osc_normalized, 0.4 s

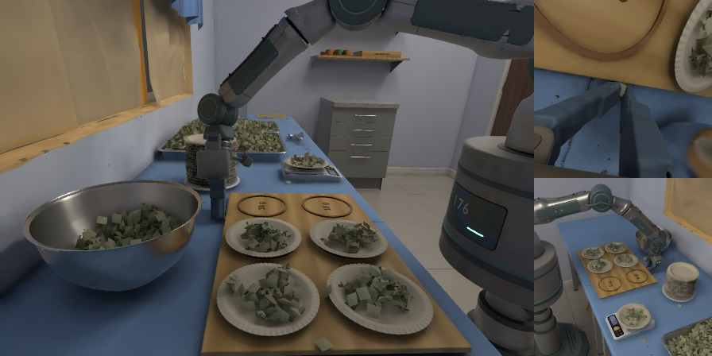R 692 -127 14, -1 32 -95, 0 95 32, 6. Base. Camera 617 531 342, -6 -94 -33, -100 5 3

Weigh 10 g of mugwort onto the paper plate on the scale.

[-0.001, -0.024, -0.004, 0.207, -0.012, -0.001, 0.83, 0.000, 0.000, 0.000]
